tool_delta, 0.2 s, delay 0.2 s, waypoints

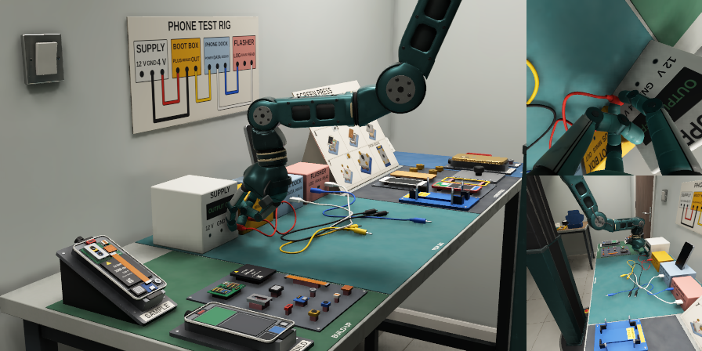R -49 415 1397, -46 85 26, -74 -53 41, 19, tips 0 29 107, 14 8 155, -7 4 152. Base. Camera 454, 0 22 98, 100 1 0

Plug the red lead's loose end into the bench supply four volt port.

R498503501501500501485t500500501i482490490m512494493 B500500500
